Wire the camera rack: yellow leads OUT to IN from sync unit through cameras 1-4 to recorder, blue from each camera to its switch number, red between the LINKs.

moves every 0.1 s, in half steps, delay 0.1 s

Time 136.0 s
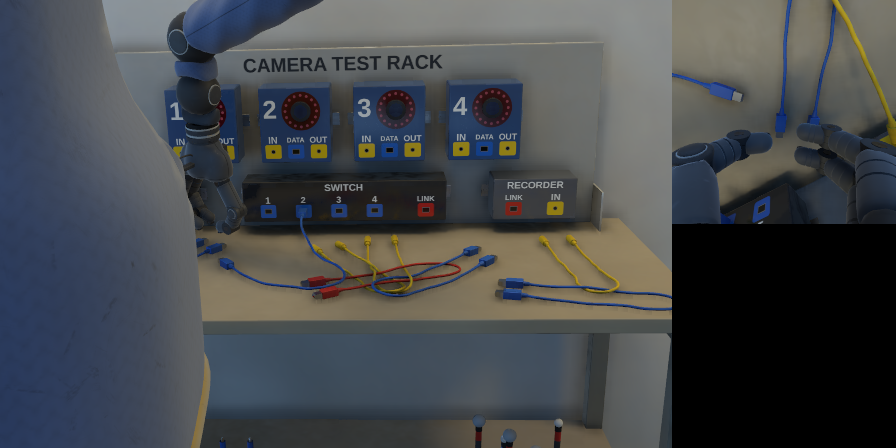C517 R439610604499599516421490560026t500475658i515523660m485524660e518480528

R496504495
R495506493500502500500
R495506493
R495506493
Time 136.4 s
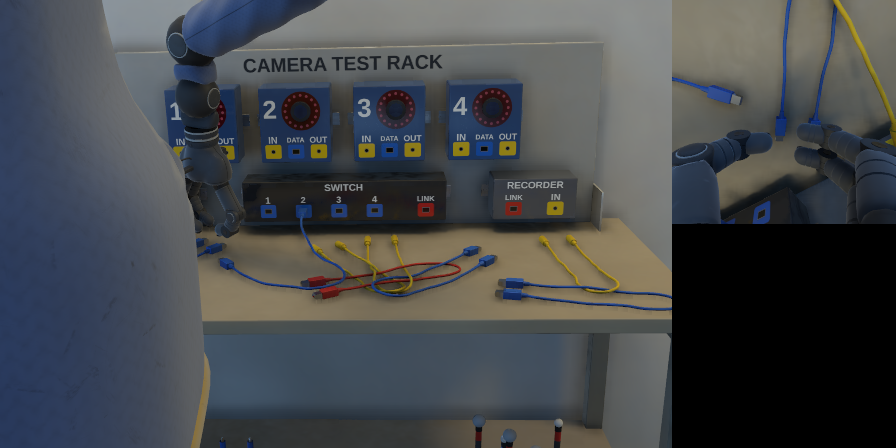C517 R438612603499599516422490561026t500475658i515523660m485524660e518481528

R495504493
R495504493
R495506493
R495506493500502500500
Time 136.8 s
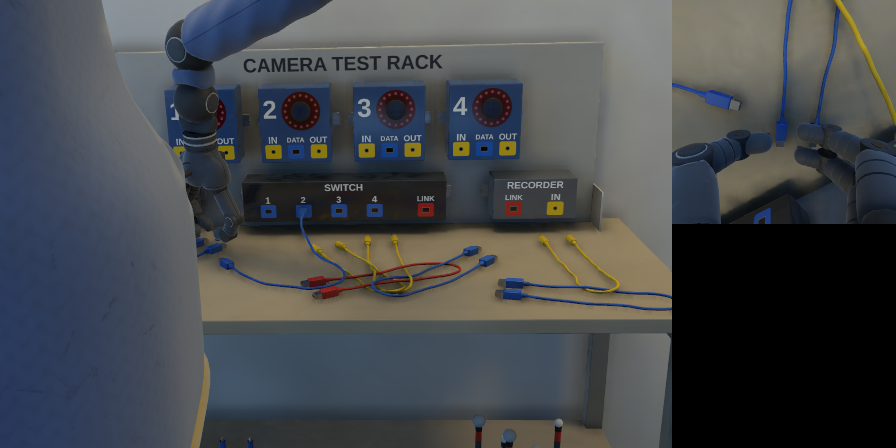C517 R438613602500599516422490561026t500475658i515523660m485524660e518483528

R496506495
R496506495
R495506493502502499500
R495506493
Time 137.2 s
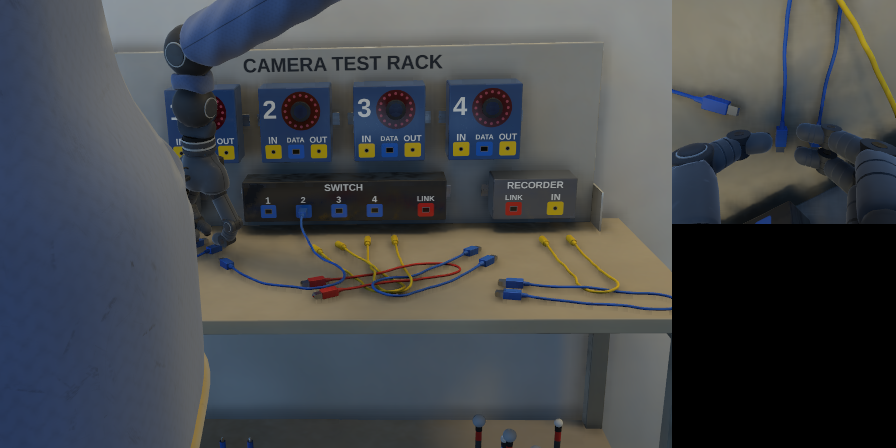C517 R437615601500599516422490562026t500475658i515523660m485524660e517484529

R495506493
R498506494
R499506496
R499506498
